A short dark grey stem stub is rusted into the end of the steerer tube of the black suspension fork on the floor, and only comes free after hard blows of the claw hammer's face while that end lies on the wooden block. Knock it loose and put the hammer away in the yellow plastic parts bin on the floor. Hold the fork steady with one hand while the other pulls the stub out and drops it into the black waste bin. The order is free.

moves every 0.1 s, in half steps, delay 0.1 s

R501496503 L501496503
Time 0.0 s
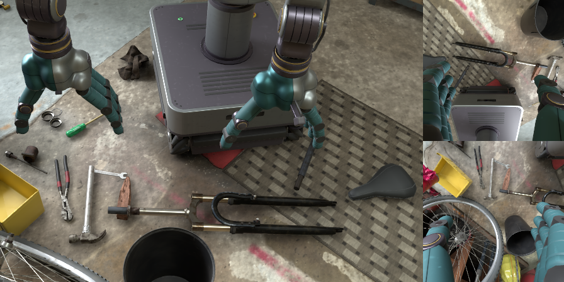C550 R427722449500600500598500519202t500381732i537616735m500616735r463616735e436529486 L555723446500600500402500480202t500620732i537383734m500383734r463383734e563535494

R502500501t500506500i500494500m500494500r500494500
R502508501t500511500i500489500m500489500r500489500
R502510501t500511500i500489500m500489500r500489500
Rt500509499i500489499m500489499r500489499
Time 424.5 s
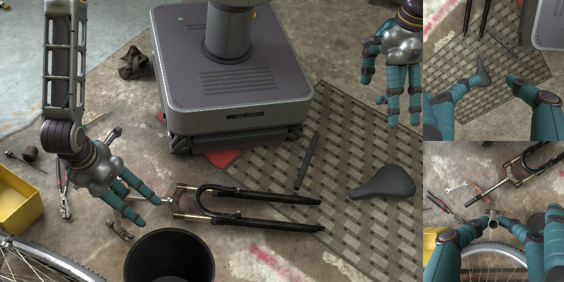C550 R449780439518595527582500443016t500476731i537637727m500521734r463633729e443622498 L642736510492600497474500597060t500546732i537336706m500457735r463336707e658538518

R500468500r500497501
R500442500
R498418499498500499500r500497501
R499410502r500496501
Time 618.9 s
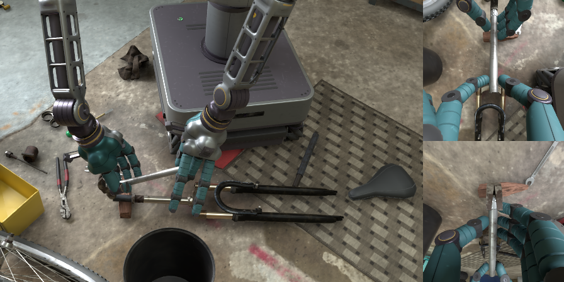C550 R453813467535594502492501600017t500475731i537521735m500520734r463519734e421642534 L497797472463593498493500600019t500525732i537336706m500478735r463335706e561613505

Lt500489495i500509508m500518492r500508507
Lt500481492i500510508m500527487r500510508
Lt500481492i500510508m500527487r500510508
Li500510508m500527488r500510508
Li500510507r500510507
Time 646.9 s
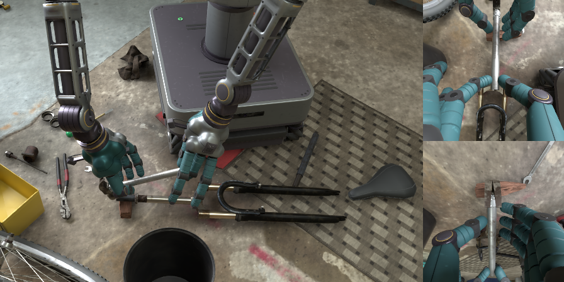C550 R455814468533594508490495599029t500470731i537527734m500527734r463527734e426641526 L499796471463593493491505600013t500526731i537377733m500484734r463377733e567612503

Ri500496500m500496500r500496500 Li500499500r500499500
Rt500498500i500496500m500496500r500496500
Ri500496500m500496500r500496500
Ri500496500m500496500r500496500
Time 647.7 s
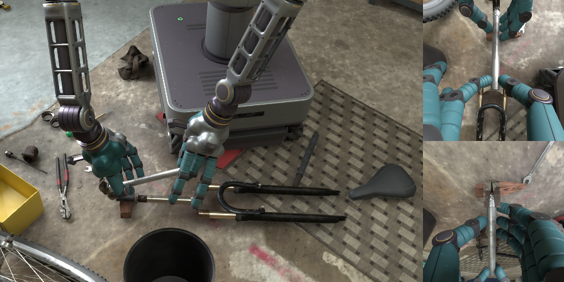C550 R455814468533594508490495599020t500470732i537518734m500518734r463518734e426641526 L499796471463593493491504600014t500526732i537376733m500484734r463376733e567612503

Ri500501500m500501500r500496500
Rt500502500i500499500m500500499r500501500
Rt500509497i500495498m500497498r500498498
Rt500516494i500491497m500492497r500494497 Lt500494498i500499499m500507498r500499499
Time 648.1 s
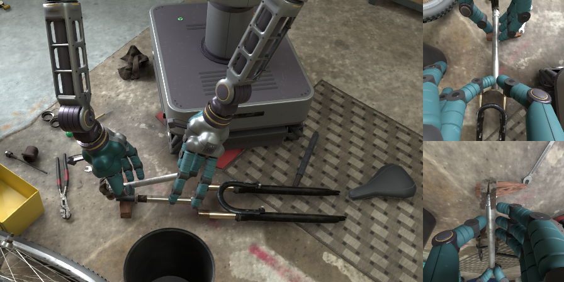C550 R455814468533594508490495599019t500469732i537518734m500517734r463516734e426641526 L499796471463593493491505600000t500521730i537376733m500494730r463376733e568612503

Rt500518493i500490497m500490497r500491497 Lt500504502i500489494m500491505r500489494
Rt500497502i500502502m500502502r500502502 Lt500500502i500459474m500495505r500459474
Rt500496504i500501502m500501502r500500502 Lt500499502m500497504
Ri500500503m500500503r500500503 Lt500497501
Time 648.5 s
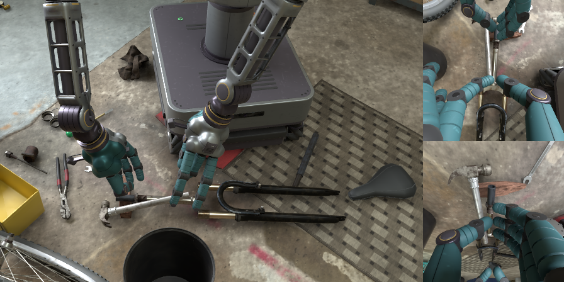C550 R455814468533594508490495599003t500481728i537512733m500512733r463512733e426641526 L499796471463593492491505600004t500522731i537352719m500489734r463352719e568612503

Rt500500502i500497501m500497501r500497501 Lt500495500
Rt500503501i500496500m500496500r500496500 Lt500495500
Rt500504501 Lt500495500
Rt500501501i500508500m500508500r500508500 L502492501t500501500m500494500
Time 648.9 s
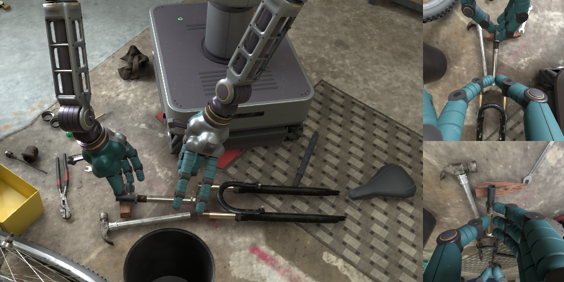C550 R455814468533594508490495599003t500478732i537510735m500510735r463510735e426641526 L499796471463593492491505600000t500517732i537336707m500491735r463336707e568612503

R499488502498500504500t500495500i500514500m500515500r500514500 L509472504t500507500m500489500
R498480504496502505500t500488500i500516500m500516500r500516500 L517448505t500513500m500484500
R499472502494502508500t500484500i500518500m500518500r500518500 L528422505t500517500m500482500
R498468506494502508500t500486500i500515500m500515500r500515500 L536408508t500514500m500486500
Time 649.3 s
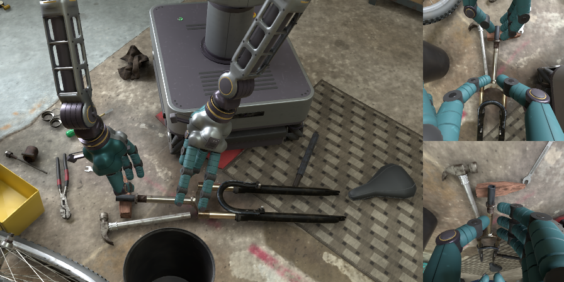C550 R455812468530595506491497600022t500473732i537523734m500523734r463523734e423638526 L501789472463593491491506599017t500524732i537336707m500478735r463336707e572608500

R498464504494502510500 L544400509
R494460508493502512500m500505500 L552402510
R497456507493502512500 L558408511503500499500
R496456509493502512500 L567416510
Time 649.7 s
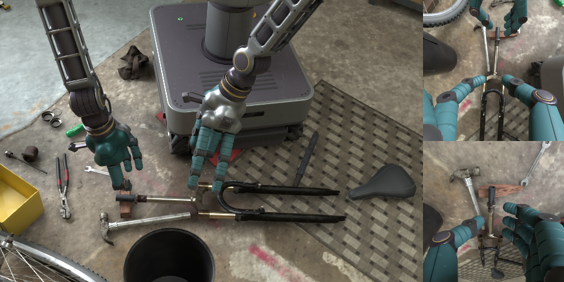C550 R454806469522598500493501600045t500462732i537535734m500536734r463535734e415626521 L510769473464593490490507599039t500535732i537336707m500468735r463336707e587590494

R499460508494502510500 L566430512
R499464508495502511500 L565442509503500499500
R497468507498502510500e537448437 L561448510503500497500
R498470506498500510500e518466466 L559450509
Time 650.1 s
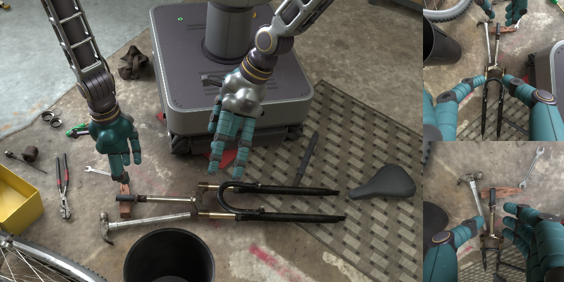C550 R453799470515599494494507600046t500462732i537536734m500536734r463536734e417609507 L523756475465593489490508599040t500535732i537336707m500467735r463336707e601576492

R498474510498502510500e484488507 L558452506502502496500
R504474510499502508500e470498525 L559452509
R501474509497502507500e466500529 L565444509502500496500
R498470504494502508500e469502528 L572440510502498496500
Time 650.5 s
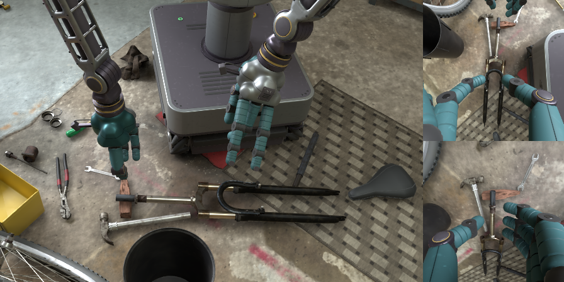C550 R452794471508599492495508600046t500462732i537536734m500536734r463536734e415604506 L535746476467594489490508599040t500535732i537336707m500467735r463336707e610565493

R498472504493502508500 L565444509
R499474502493502506500 L553456509501500498500
R499486502497502503500 L531476504
L512490503
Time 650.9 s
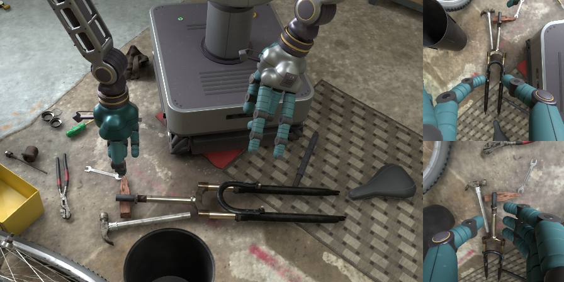C550 R451789472503599489495512599046t500462732i537536734m500536734r463536734e408604512 L547736477468594488489509599040t500536732i537336707m500467735r463336707e620553495

hold
hold
R501496503499496502500 L499496502502496501500
R501496503498472504500 L499498502507474503500
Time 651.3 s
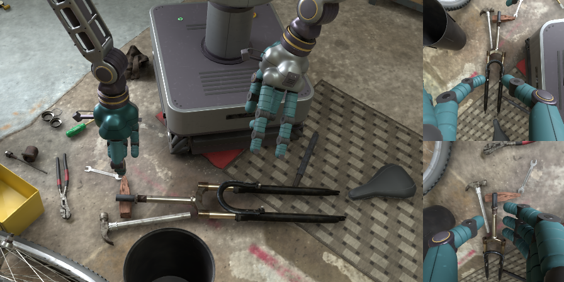C550 R451789472503599488495512599046t500462732i537536734m500536734r463536734e408604513 L548736477468594489489508599040t500536732i537336707m500467735r463336707e620552496

R503496503500446506500 L502498501517448507500
R502496501498416510500 L502498501527422509500e535520510
R500496500497398512500 L502496501531404513500e546528514
R499496502498390514500 L501498503533396514500e559534520
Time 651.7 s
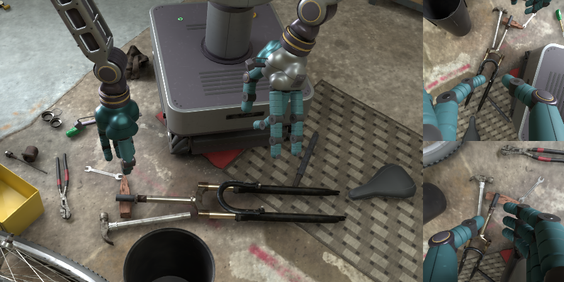C550 R451790472503599488453512587046t500462732i537536734m500536735r463536734e413601506 L548736477469595489449493586040t500536732i537336707m500467735r463336707e624554497

R499494502498390514500 L501498503533396514500
R501494503498390514500 L502498501533396514500
R498496504500390515500 L499498502533398515500e587570542
R503496503500390515500 L501496503531398515500
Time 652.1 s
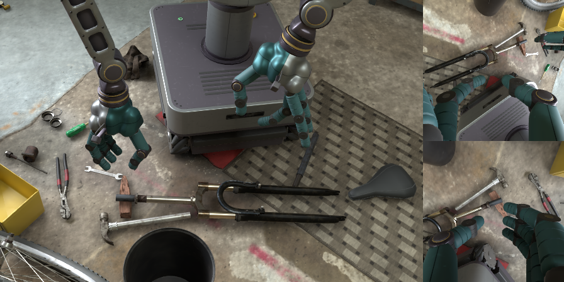C550 R451789472503599487404506526046t500462732i537536734m500536735r463536734e424595496 L548736477470595490407473523040t500536732i537336707m500467735r463336707e635561501

R501496503500392515500 L501498503531398515500
R500494500498392514500 L498496499531398515500e578592562
R500498500498392514500 L499500502531396513500
R501498503498390514500 L502500501531396513500
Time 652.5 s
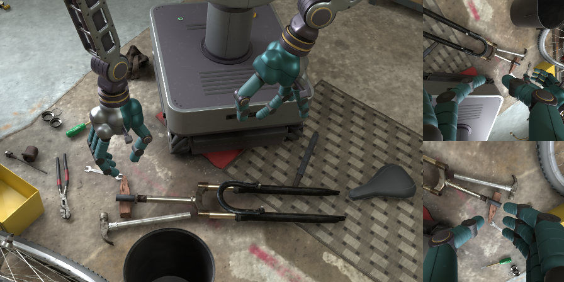C550 R451789472503599488414496449046t500462732i537536734m500536735r463536734e434593488 L547736478469595490421469447040t500536732i537336707m500467735r463336707e651576511

R501498503498392514500 L501500503529398514500e551594566
R501496503499402513500 L500500500527406513500
R502494501499416513500 L499498502523418512500
R499496502499450508500 L500498500513450505500e513546531
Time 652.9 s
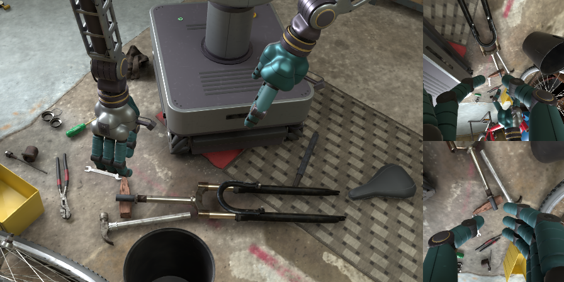C550 R451789472503599488473489404046t500462732i537536734m500536735r463536734e443592484 L548736477468594490480483404040t500536732i537336707m500467735r463336707e662594523

hold
hold
R502498501502502501500
R502496501
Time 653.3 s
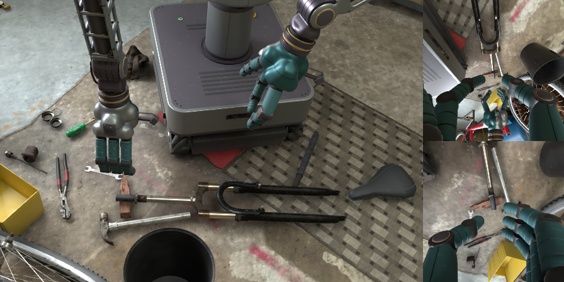C550 R451789472503599488487488401046t500462732i537536734m500536735r463536734e447592482 L548736477469594489494487401040t500536732i537336707m500467735r463336707e663599528

hold
hold
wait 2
L499498502
hold
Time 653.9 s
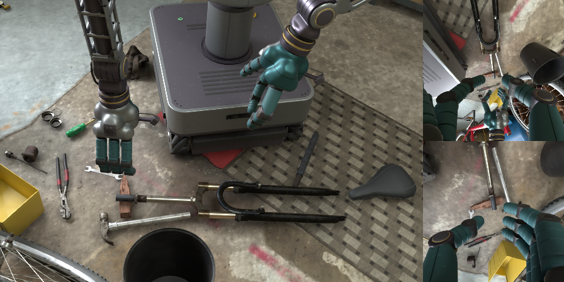C550 R451789472502599489487489401046t500462732i537536734m500536735r463536734e448592482 L548736477469594489494486401040t500536732i537336707m500467735r463336707e663599528

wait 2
Rt500496501i500507502m500504501r500507502
Rt500481505i500527505m500523506r500527505
Rt500447507i500572502m500545505r500572502
Rt500431501i500608480m500567500r500608480
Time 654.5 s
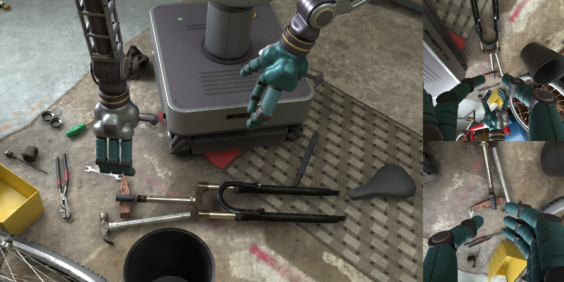C550 R451789472502599489487489401056t500457734i537544737m500542736r463544737e448592482 L547736477469594489494486401040t500536732i537336707m500467735r463336707e663599528

Rt500441496i500597468m500553496r500597468
Rt500462492m500538494
Rt500481495i500523483m500517496r500522484
Ri500509493r500509493
